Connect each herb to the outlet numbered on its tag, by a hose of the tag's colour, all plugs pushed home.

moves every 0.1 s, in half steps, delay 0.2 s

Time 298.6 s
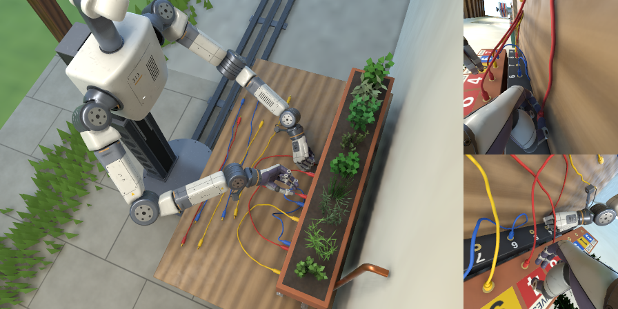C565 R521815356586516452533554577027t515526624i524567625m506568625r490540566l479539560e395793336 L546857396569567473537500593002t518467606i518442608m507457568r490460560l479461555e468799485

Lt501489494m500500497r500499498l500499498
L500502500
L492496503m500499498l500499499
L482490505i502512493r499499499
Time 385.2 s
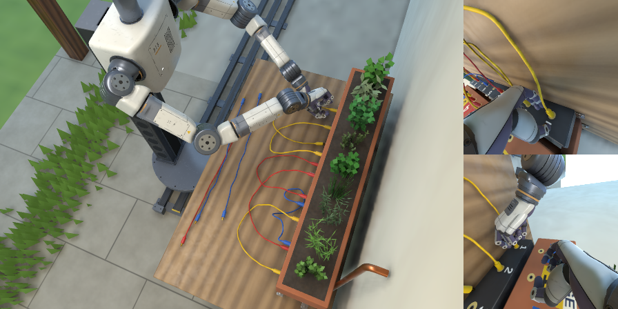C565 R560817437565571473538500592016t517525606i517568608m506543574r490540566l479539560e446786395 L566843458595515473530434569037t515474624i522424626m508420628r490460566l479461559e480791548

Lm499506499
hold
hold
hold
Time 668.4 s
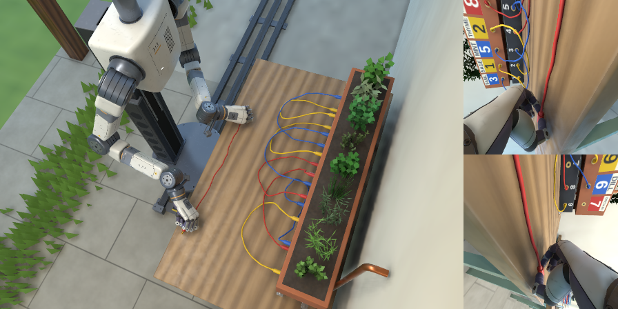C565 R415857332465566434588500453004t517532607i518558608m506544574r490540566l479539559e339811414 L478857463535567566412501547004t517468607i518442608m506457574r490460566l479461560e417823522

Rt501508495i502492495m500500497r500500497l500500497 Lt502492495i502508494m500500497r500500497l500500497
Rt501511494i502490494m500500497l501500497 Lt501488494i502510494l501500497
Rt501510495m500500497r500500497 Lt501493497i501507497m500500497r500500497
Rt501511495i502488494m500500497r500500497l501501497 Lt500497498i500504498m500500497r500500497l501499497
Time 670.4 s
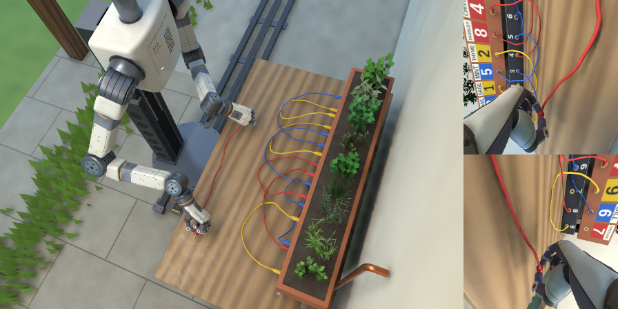C565 R431846324475565428596523486003t519533607i520557608m506545563r490543556l478542551e342803383 L484846452540575553430488571003t518467606i518442608m506455563r490457556l478459551e424822520

R547482478502466515500 L518486468502532513500
R545480476502464513500 L517488467502532510500i501505498
R544478478499462510500 L518490465502532507500
R544478478497460506500 L518494465500534506500
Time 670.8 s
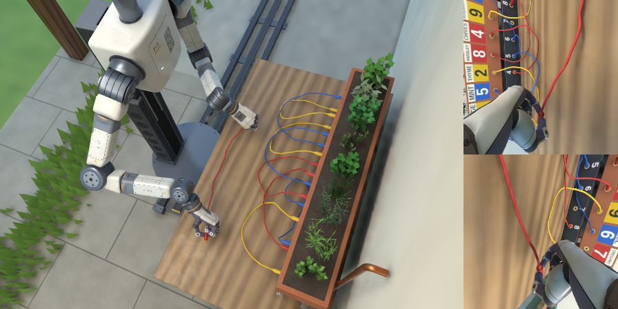C565 R441842319486563424594534511003t519533607i518557608m506545563r490543556l478542551e347794367 L488844444545578544450481584003t518467606i518442608m506455563r490457556l478459551e432821519

R544476478500460503500 L518496465500536503500
R544478478503462500500 L519498466500534500500t500495497i501507496
R546478479503462497500 L519498466497534497500t500494497i501508496
R544478478504460493500 L518498465496534496500t501493496i502509495
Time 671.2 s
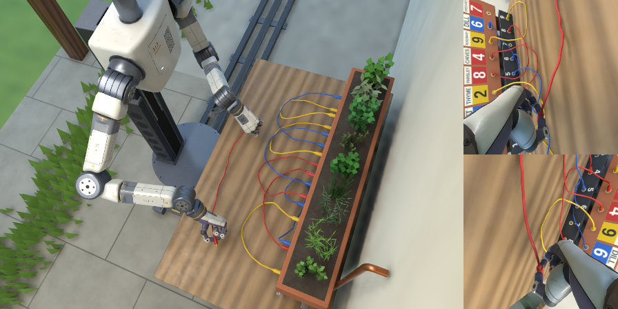C565 R451837314506562422586537536003t519533607i518557608m506545563r490543556l478542551e350782355 L492843436553578533472479594003t518467606i518442608m506455563r490457556l478459551e439819519

R543478479507462490500 L517498467494532495500t500494497i501508496
R543478479509464490500 L517496467493532493500t500495497i501506497l500499500
R540478477509466490500e528460474 L517498467491532492500t500496497
R540478474511468488500e527506494 L518498468491532492500i501505497
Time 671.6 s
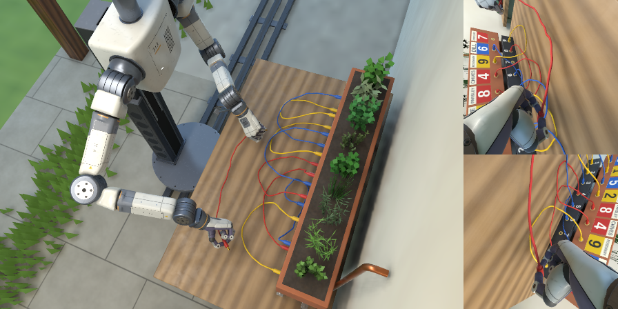C565 R462833310530564429575530559003t519533607i518557608m506545563r490543556l478542551e355768346 L496842428562577516495483598003t518467606i518442608m506455563r490457556l478458551e446818521

R541480478515468486500e530544508 L518498468490530493500t500495497i501507497
R543478479516466485500 L518496465488530492500t500494496i502508495
R546476479516464485500 L518498465487530491500t499496498i501506497
R546478479518466486500 L518498465484530491500t500497498
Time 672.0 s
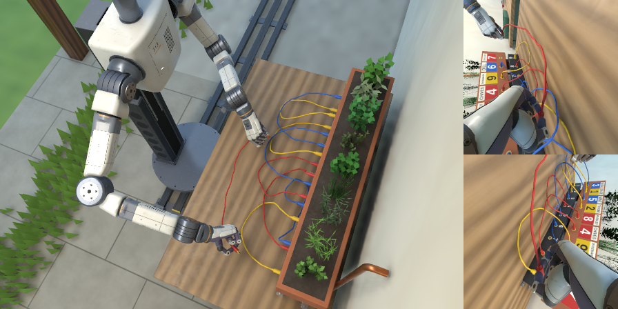C565 R469829306548566442563520575003t519533607i518557608m506545563r490543556l478542551e360770345 L500841422567574499513489599003t518467606i518442608m506455563r490457556l478458551e451816523

R546478479518468489500 L520498469484528494500t500496497
R537482482515474492500 L516498474487524494500t500494497i501508496
R526488489511480494500 L510498482491518495500t500493496i502509495
R511494494t499511494 L504498490494510497500t499496497i501506497
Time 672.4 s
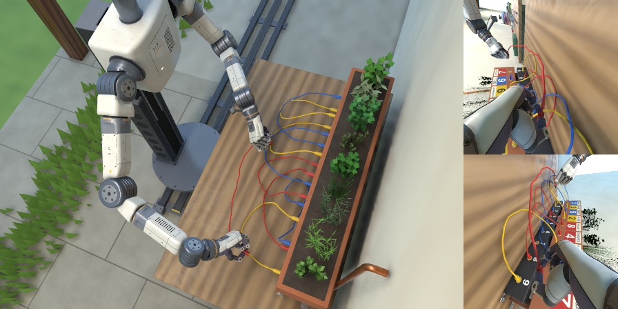C565 R479824302565567464545504589003t519533607i518557608m506545563r490543556l478542551e375780347 L503841414569569478533498594003t518467606i518442608m506455563r490457556l478458551e459812525

Lt499497498i501505498
R499498499
R500500500500500500500 Li501505497
hold
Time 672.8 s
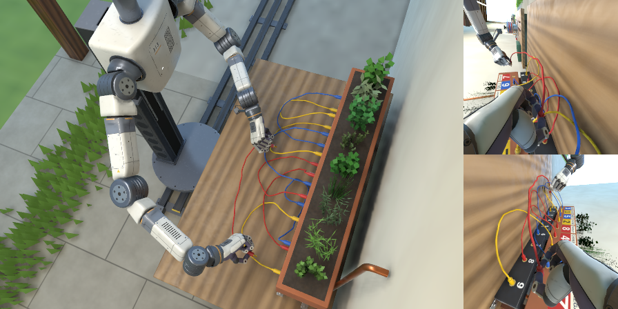C565 R482823302569566471539500592003t519533607i518557608m506545563r490543556l478542551e384780347 L504840412569567471539500592003t517466606i518442608m506455563r490457556l478458551e462810526

hold
hold
R500498503 L500500503
R505500507500498500500 L503500508 B500498498
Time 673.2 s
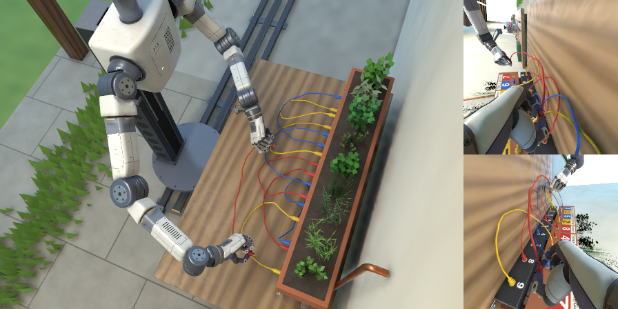C565 R482823302569566471539500592003t519533607i518557608m506545563r490543556l478542551e384780347 L504840412569567471539500592003t517466606i518442608m506455563r490457556l478458551e462810526

R511500512 L506500514 B500496496
R519502517501498501500 L510500519500498500500 B500494495
R524502524501496501500 L513500525500496500500 B500493493
R530500530500496500500 L514500532500496500500 B499491491
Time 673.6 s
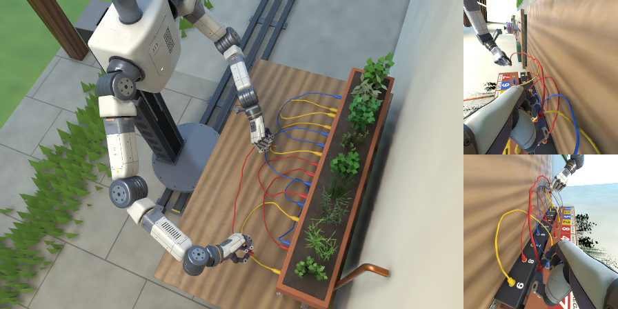C565 R482823302569566471539500592003t519533607i518557608m506545563r490543556l478542551e384780347 L504840412569567471539500592003t517466606i518442608m506455563r490457556l478458551e463810526

R533500535500496500500 L518500537500496500500 B499490490
R535498539500496500500 L518500543500496500500 B500488489
R542500543500494500500 L521500546500494500500 B500487488
R545502546500494500500t498511494i502488493e517504505 L524502551500494500500 B499485486
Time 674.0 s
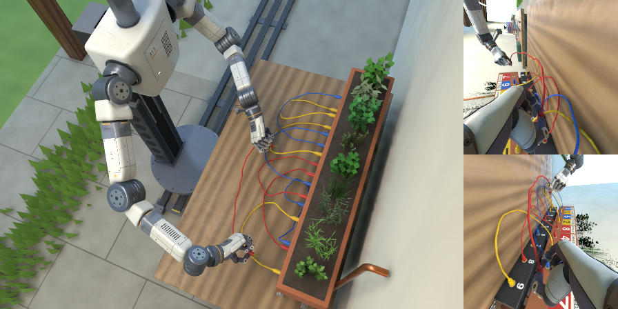C565 R482823302569567471539500592003t519533607i518557608m506545563r490543556l478542551e381782343 L504840412569566471539500592003t517466606i518442608m506455563r490457556l478458551e463809527

R547500550500494500500 L523500555500494500500 B499485485
R544498553500494500500 L523498558500494500500 B500484485
R548500557501492499500 L523498558500494500500 B500484485
R551500554501492499500 L526502558500494500500 B500484484
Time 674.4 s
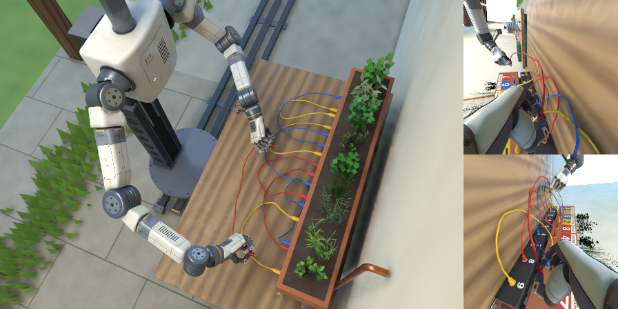C565 R482823302568567471539500592003t517533607i518558609m506545563r490543556l478542551e377784339 L504840412569566471539500592003t517466606i518442608m506455563r490457556l478458551e463808527

R550500555500494500500 L524502560501494501500 B501484484
R547500556500494500500 L524500560500494500500 B501484485
R545500554500494500500 L523500558500494500500 B500484485
R542498552500494500500 L520500556500494500500 B501484485
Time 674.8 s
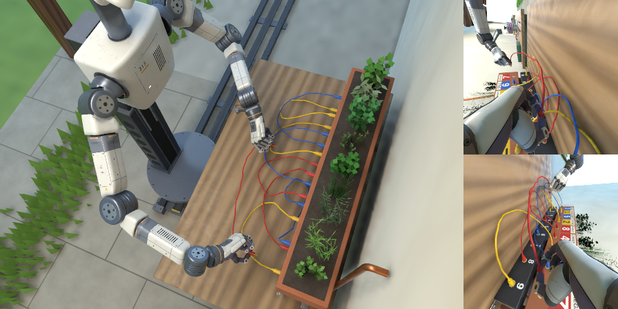C565 R483823302569567472539500592003t516534607i518558609m506545563r490543556l478542551e374786334 L505840412569567471539500592003t517466606i518442608m506455563r490457556l478458551e463805527

R539498549500494500500 L520498553500494500500 B502485486
R541500545500494500500 L520500550500494500500 B501487487
R538502542500494500500e522502506 L517502544500494500500 B501488488
R532498539e519500503 L514500542 B501489490
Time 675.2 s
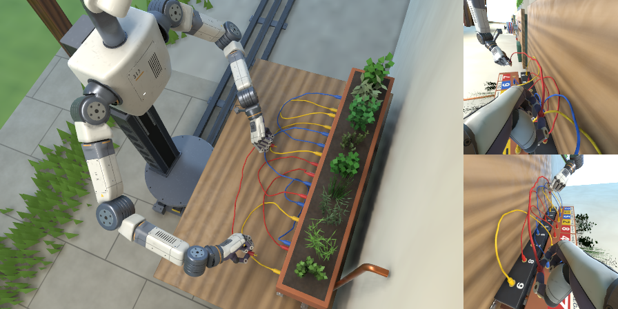C565 R482823302569567472539500592003t516534607i518558609m506545563r490543556l478542551e371788331 L504840412569567471539500592003t517466606i518442608m506455563r490457556l478458551e463801527

R526498534500496500500 L513500536500496500500 B501491491
R520500526 L510500528 B501493493
R518502522 L510502522 B501494494
R514500515500498500500 L507500517500498500500 B500495496
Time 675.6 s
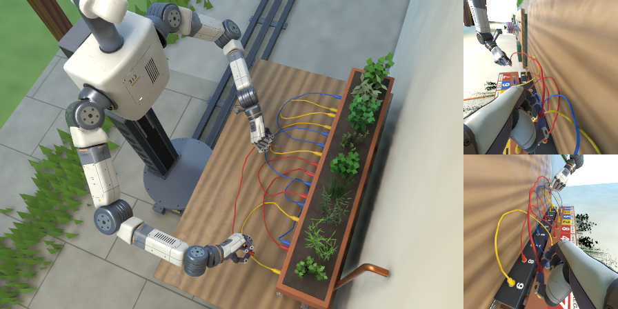C565 R482823302569567471539500592003t516534607i518558609m506545563r490543556l478542551e370788328 L504840412569567471539500592003t517466606i518442608m506455563r490457556l478458551e463799527

R506498508 L503500511
hold
hold
hold
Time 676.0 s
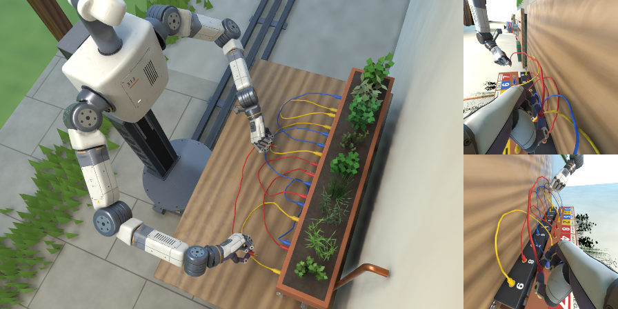C565 R482823302569567472538500592003t516534607i518558609m506545563r490543556l478542551e370789327 L504840412569567471538500592003t517466606i518442608m506455563r490457556l478458551e463798527

R501502499
hold
hold
Rt502510495i503487491
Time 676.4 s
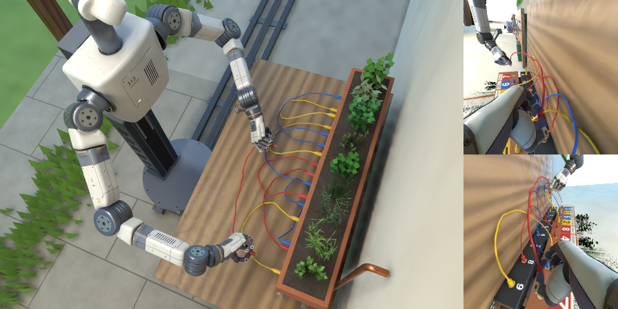C565 R482823302569567471538500592003t516534607i518558609m506545563r490543556l478542551e370789327 L504840412569567471538500592003t517466606i518442608m506455563r490457556l478458551e463798527

hold
hold
hold
hold
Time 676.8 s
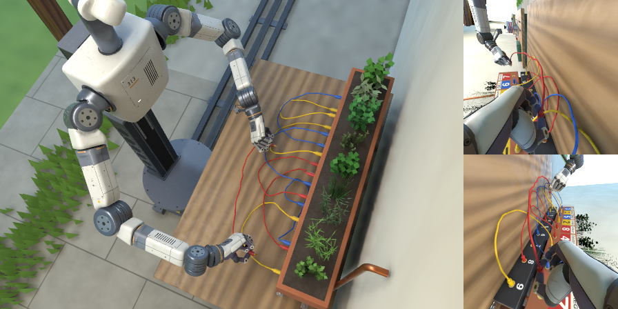C565 R482823302569567471538500592003t517533607i518558608m506545563r490543556l478542551e370789327 L504840412569567471538500592003t517466606i518442608m506455563r490457556l478458551e463798527

R500498500 L500498500
Re498508496 Le503508503
Re497514495 Le506514503
Re497518492 Le507518504
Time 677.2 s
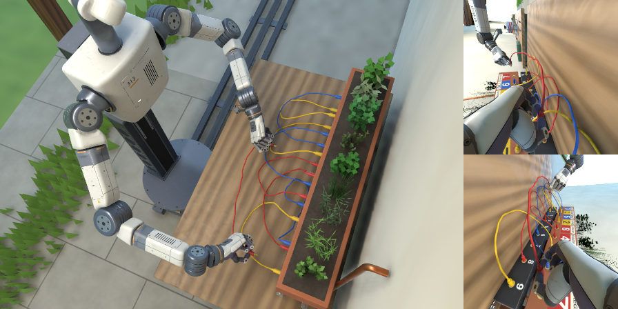C565 R482823302569567471539500592003t517533607i518558608m506545563r490543556l478542551e370789327 L504840412569566471538500592003t517466606i518442608m506455563r490457556l478458551e463798527

Re497518492 Le509518502
Re497522492 Le510524504
Re498526490 Le512526505
Re498528490 L500498500e513528504
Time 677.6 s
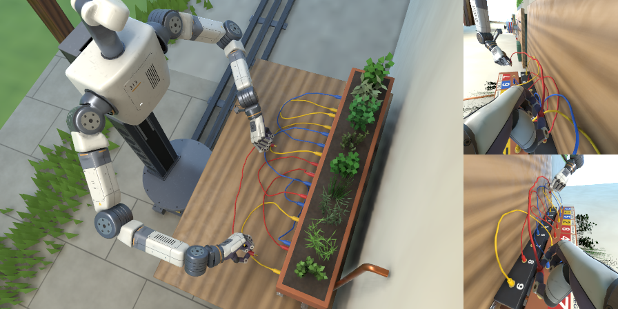C565 R482823302569567471539500592003t517533607i518558608m506545563r490543556l478542551e369793325 L504840412569566471538500592003t517466606i518442608m506455563r490457556l478458551e464803527

Re498528490 Le514528502
Re499526489 Le513530501
Re501526490 Le513530501
Re501528490 Le513530501
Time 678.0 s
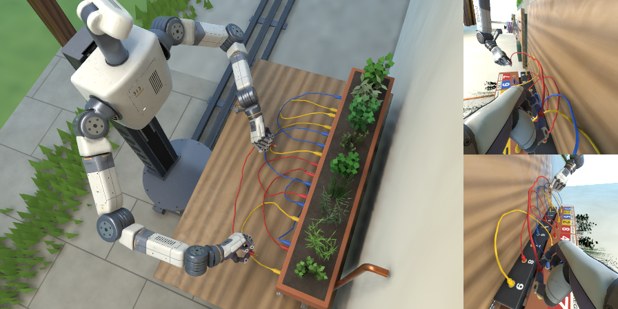C565 R482823302569567471539500592003t517533607i518557608m506545563r490543556l478542551e369798324 L504840412569567471538500592003t517466606i518442608m506455563r490457556l478458551e466807528

Re501528490 L500500500e514528499
Re502524491 Le514526499
R500500500e503522494 Le511522499
Re503518494 L500500500e508520500
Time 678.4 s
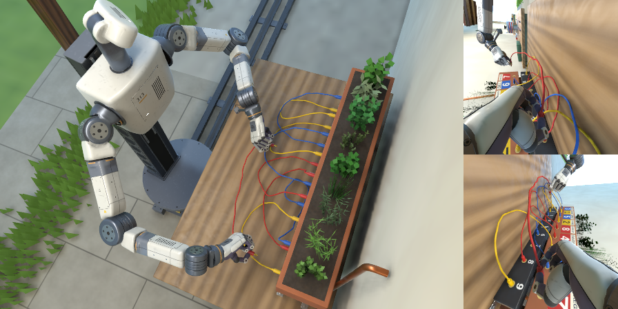C565 R482823302569567471539500592003t517533607i518557608m506545563r490543556l478542551e369804321 L504840412569567471538500592003t517466606i518442608m506455563r490457556l478458551e470815528

Re501514496 Le507516498
R500502500
Re501506499 Le503506500
L500502500
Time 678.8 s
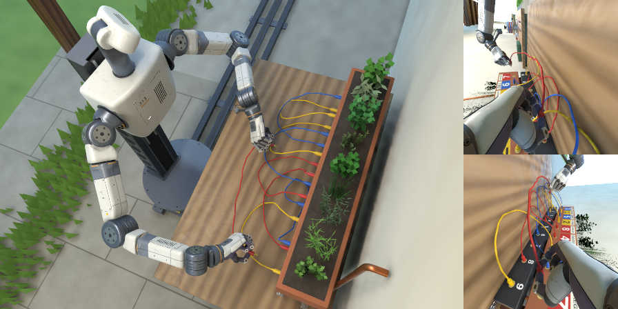C565 R482823302569567471539500592003t517533607i518557608m506545563r490543556l478542551e369807320 L504840412569567471538500592003t517466606i518442608m506455563r490457556l478458551e471818528

hold
hold
hold
R501500499 L501490487
R503498497497500500500 L505476470499500501500
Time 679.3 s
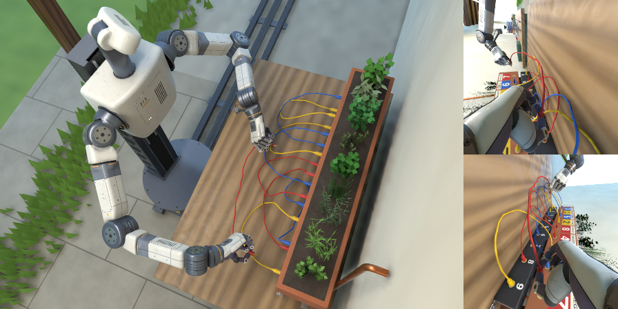C565 R482823302569567471538500592003t517533607i518557608m506545563r490543556l478542551e369808320 L504840412569567471538500592003t517466606i518442608m506455563r490457556l478458551e471819528

R508496494496500502500 L508458446496500502500
R511496491495500503500 L510446429495500503500
R512496489495500503500 L510440420495500503500
R511496488495500503500 L509442415493500502500
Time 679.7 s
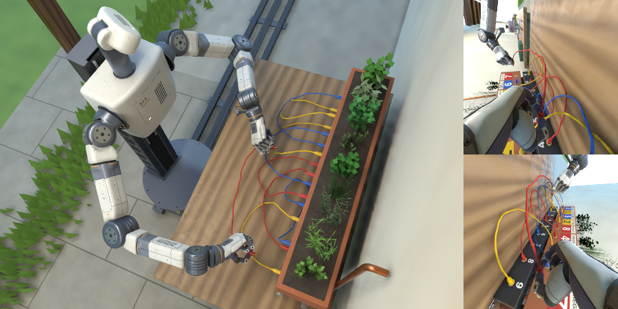C565 R483822301569566470539502592003t517533607i518557608m506545563r490543556l478542551e370807320 L505836406568567470538502592003t517466606i518442608m506455563r490457556l478458551e474820521

R509498490495500503500 L511454410493500502500
R511498488493500502500 L513466404493500502500
R512500489493500502500 L513474402493502502500
R512500489495500503500 L513480399493502502500t500496498i501506497
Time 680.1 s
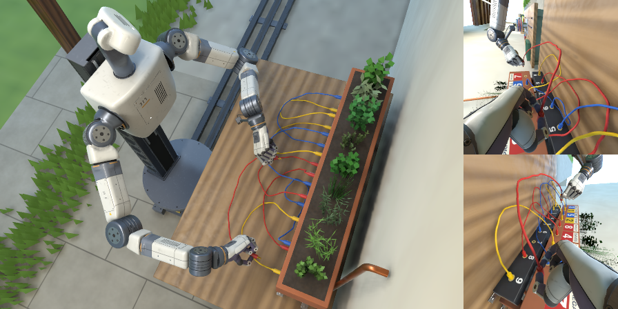C565 R485822299567567468538506592003t517533607i518557608m506545563r490543556l478542551e374805320 L507824389567567467538507592003t517466606i518442608m506455563r490457556l478458551e480820502

R512500489495500503500 L513482399493500505500t501495497i502507496
R512500489492500503500 L512484400492500503500t501494496i502509495
R511502491492500503500 L511498413493500502500t501493496
R511504494495500503500 L509518433493500502500t501491495i502510494
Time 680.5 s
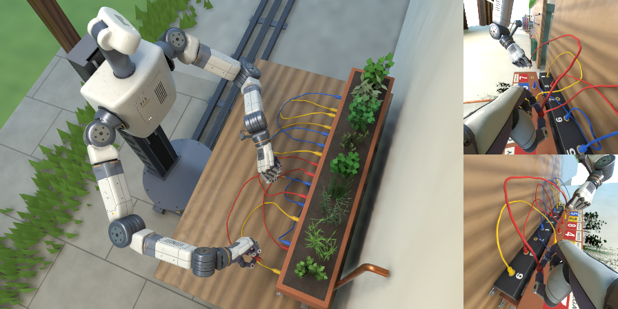C565 R488822297566567465538511592003t517533607i518557608m506545563r490543556l478542551e377804320 L510819367565567464538512592003t517466606i519442608m506455563r490457556l478458551e482818482

R514506494495502503500 L508548464493500502500i502511494
R515506495493502502500 L506574487493500502500t501489495i501512494
R514506496493500502500 L505588497493500502500
R514506496495500503500 L504588498t501493497i499509496
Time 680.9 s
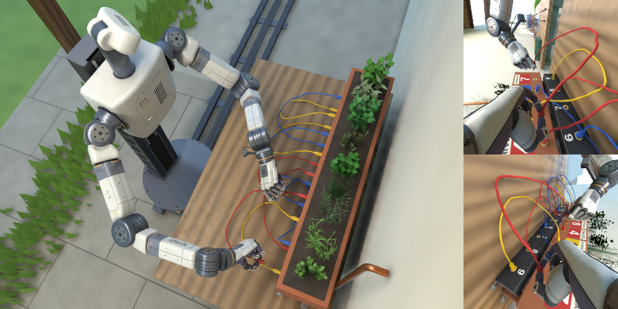C565 R490822295564566461538516591003t517533607i518557608m506545563r490543556l478542551e380803320 L512823353564566461538517591003t517466606i521442608m506455563r490457556l478458551e480818470

R512504495 L502580491496502502500t501495498i500507497
R512504495499500501500 L499572483i501507497
R511504497 L495552463t501494497
R511504497 L491534447
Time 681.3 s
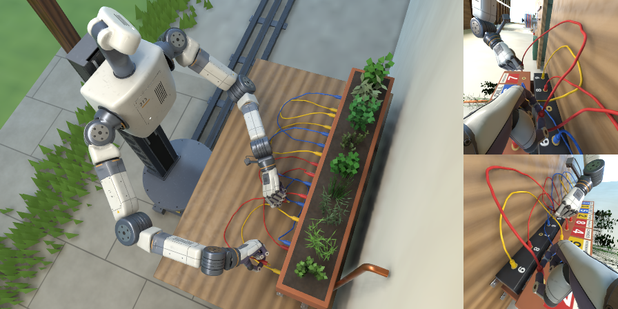C565 R494824294563566459538520590003t517533607i518557608m506545563r490543556l478542551e385801321 L513842351563565458538521590003t517467607i518442609m506455563r490457556l478458551e474825471

R511502497 L492518434
R511502497 L496514435
R508502497 L504510450
R507502498 L510506468
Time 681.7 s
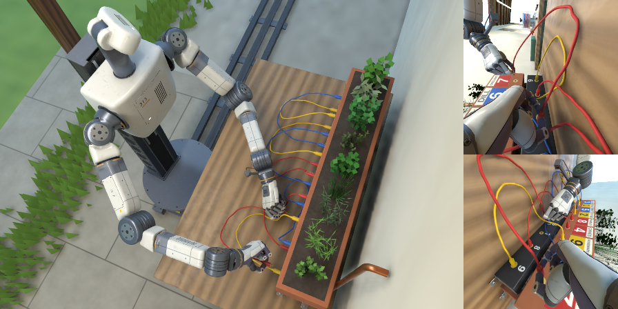C565 R496824293563566459538521590003t517533607i518557608m506545563r490543556l478542551e387801322 L512849342563566458538521590003t517467607i518442609m506455563r490457556l478458551e472823462

L509502484
hold
hold
hold
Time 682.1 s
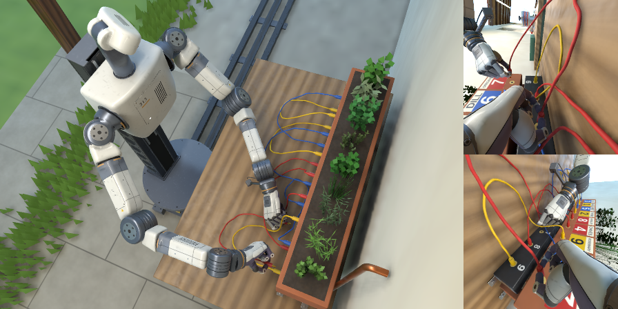C565 R497825293563566458538521590003t517533607i518557608m506545563r490543556l478542551e388800322 L513850334563566458538521590003t517467607i518442609m506455563r490457556l478458551e471819454

R510502495500498503500 L511500497502500504500
R522504490503498505500 L524500492505500507500
R528504490503498505500 L529498488505500507500
R524504492502500504500 L524498492t501493496i502508496
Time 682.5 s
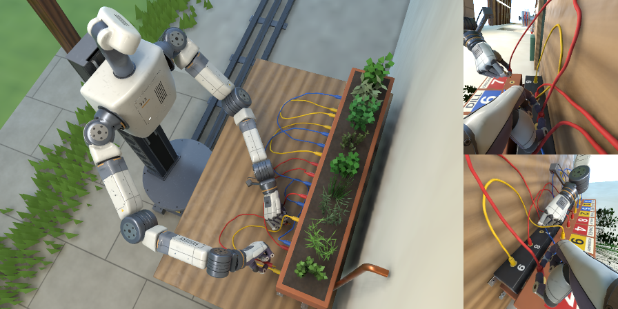C565 R498825292562567459537521591003t517533607i518557608m506545563r490543556l478542551e392799323 L514850333562567458538521590003t517467607i518442609m506455563r490457556l478458551e472817452

R514500494500500503500 L515496495500500503500t501491496i502509495
R507498498 L508496497t501490495i502510494
R504500498 L507496498t502489494i502511493
L507498498t502488494i502513493
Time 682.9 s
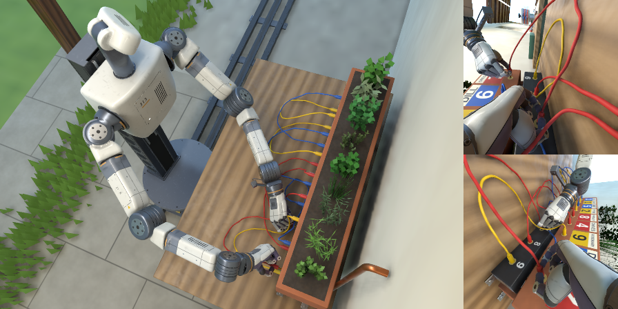C565 R502825291561569460536521591003t517533607i518557608m506545563r490543556l478542551e397796325 L518850332560569459538520590003t517467607i519443609m506455563r490457556l478458551e473814450

L506498500500500503500t502487493i502513492
hold
hold
hold
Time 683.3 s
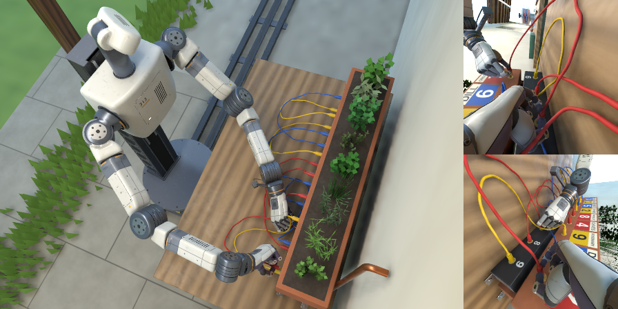C565 R503825290561569460536521591003t517533607i518557608m506545563r490543556l478542551e398795325 L519850332560568459538521590003t517467607i520443609m506455563r490457556l478458551e473813449

hold
hold
R504500498 L506498500
R505502497 L508498500
L508498500
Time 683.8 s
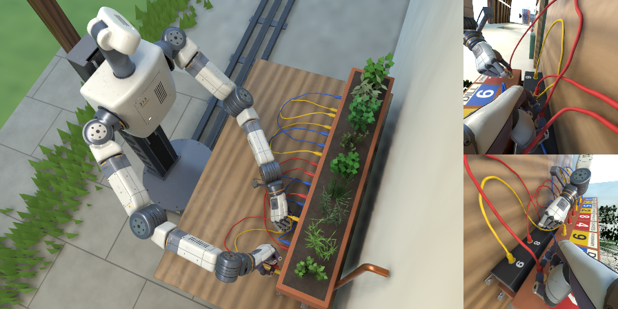C565 R503825290561569460536521591003t517533607i518557608m506545563r490543556l478542551e398795325 L519850332560568459538521590003t517467607i518443609m506455563r490457556l478458551e473813449

hold
hold
hold
hold
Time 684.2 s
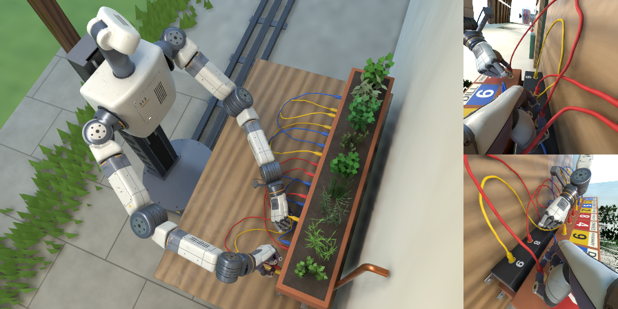C565 R503825290561569460536521591003t518533607i519557608m506545563r490543556l478542551e399795326 L519850331560568459538521590003t518467607i518443609m506455563r490457556l478458551e473812449

hold
hold
hold
Rt501518490i504481486m500500501r499499501l500500501 Lt502480488i504519487m500500501r500501501l501501501
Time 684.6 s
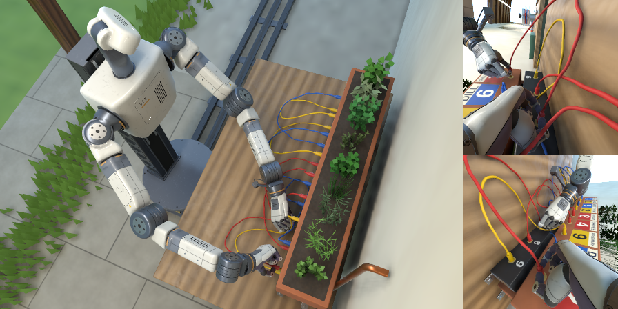C565 R503825290561569460536521591003t518533607i519557608m506545563r490543556l478542551e399795326 L519850331560568459538521590003t518467607i518443609m506455563r490457556l478458551e473812449

Rt502526482i506475478 Lt503472480i506526479
R504500498t503527481 L507500501t504471479i507527478
R507500498t503528481i506473477r500501500 L510498501r499500499l500500499
R511502497m500500499r500501499 L514498499m500500499
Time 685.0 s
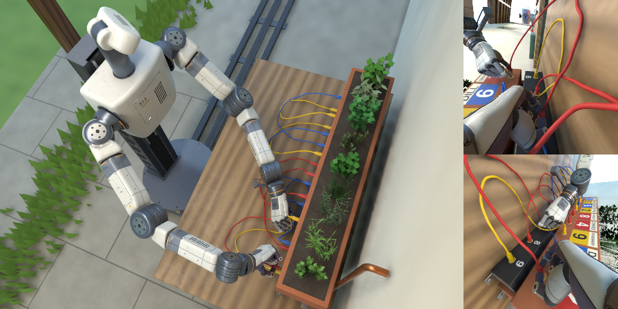C565 R503825290561569460536521591003t518533607i519557608m506545563r490543556l478542551e399795326 L519850331560568459538521590003t518467607i519443609m506455563r490457557l479459552e473812449

R512502495 L517498499t504471478
R514502496 L518498500
R514502496
hold
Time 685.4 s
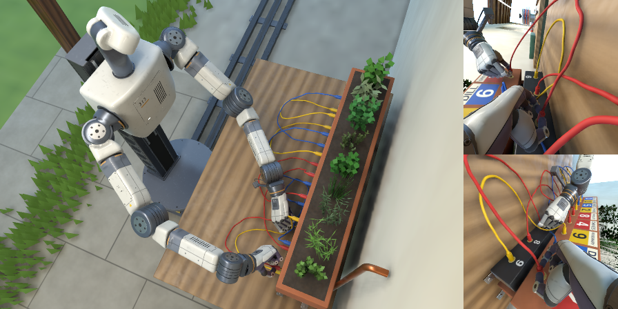C565 R504825290561569460536521591003t518534607i519558608m506545563r490543556l478542551e401794326 L519850331560568458539521590003t519466607i518442609m506455563r490458556l478459551e473812448

L513498501
hold
hold
R507502498 L510500501
